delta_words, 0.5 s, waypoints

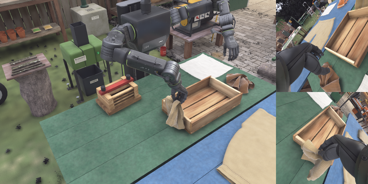R 137 711 855, -23 96 -15, 80 27 53, 0, tips 15 40 101, 19 51 106, 5 46 104, -11 43 102, -23 44 92. L 473 646 1148, 0 100 0, -20 0 98, 44, tips 12 -11 105, 17 -67 105, 3 -67 106, -11 -68 102, -23 -70 92. Base. Camera 858, -4 60 80, 100 6 0

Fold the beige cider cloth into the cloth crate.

R right 41 down 27 away 28 tipnear 1 tipleft 2t507538464i497468481m499486493r500500500l500500500 L right 0 open 1t500500500i500500500m500500500r500500500l500500500
